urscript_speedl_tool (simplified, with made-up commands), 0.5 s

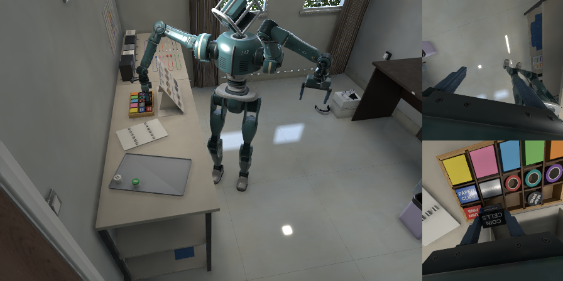R -463 1076 1626, 1 100 1, -17 -1 98, 50. L 523 768 1141, 0 100 0, -95 0 32, 110. Base. Camera 1984, 0 68 73, 100 0 0

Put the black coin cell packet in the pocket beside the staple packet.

right: speedl(in_tool([-0.001, 0.019, 0.078, 0.01, 0.02, 0.00]), a=5)
right: rq_move(162)
left: speedl(in_tool([0.000, 0.000, 0.000, 0.00, 0.00, 0.00]), a=5)
left: rq_move(0)
set_base([0.000, 0.000, 0.000])
